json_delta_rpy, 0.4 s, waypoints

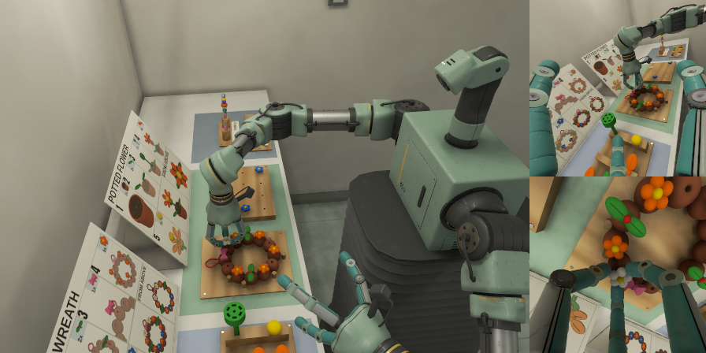R 566 -46 64, 0 0 -100, -11 99 0, 23, tips 0 -18 146, 17 10 146, -18 10 146. L 407 291 294, 52 -85 -7, -82 -52 23, 142, tips 0 82 147, 71 -41 147, -71 -41 147. Base. Camera 515 683 871, -6 -77 -63, -100 9 -1

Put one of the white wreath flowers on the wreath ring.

{"right": {"position": {"x": -0.9, "y": -0.1, "z": -6.4}, "grip": 0.06, "thumb": {"thumb_x": 0.0, "thumb_y": 4.2, "thumb_z": -1.6}, "index": {"index_x": -6.8, "index_y": -3.1, "index_z": -3.0}, "middle": {"middle_x": 6.4, "middle_y": -2.9, "middle_z": -2.3}}, "left": {"position": {"x": 0.0, "y": -0.1, "z": 0.0}, "rotation": {"roll": 0.0, "pitch": -0.1, "yaw": 0.0}}, "base": {"forward": 0.1, "left": 0.1, "turn_left": 0.0}}
